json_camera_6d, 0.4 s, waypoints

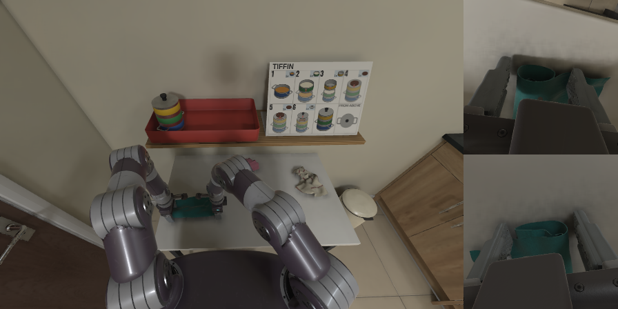R -70 290 903, 0 66 75, 8 75 -66, 73. L -306 302 892, 0 68 73, -7 -73 68, 67. Base. Head 0 48. Camera 884, 0 -67 -74
{"right": {"position": [-0.070, 0.290, 0.903], "rotation": [0.997, -0.056, 0.052, 0.076, 0.745, -0.662], "gripper": 0.073}, "left": {"position": [-0.306, 0.302, 0.892], "rotation": [-0.997, 0.053, -0.048, -0.071, -0.733, 0.677], "gripper": 0.067}, "base": [0.000, 0.000, 0.000], "head": [-0.001, 0.838]}

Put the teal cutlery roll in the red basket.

{"right": {"position": [-0.070, 0.291, 0.904], "rotation": [0.997, -0.058, 0.047, 0.075, 0.743, -0.665], "gripper": 0.073}, "left": {"position": [-0.306, 0.304, 0.893], "rotation": [-0.998, 0.049, -0.047, -0.068, -0.742, 0.666], "gripper": 0.067}, "base": [0.000, -0.001, 0.000], "head": [-0.002, 0.838]}
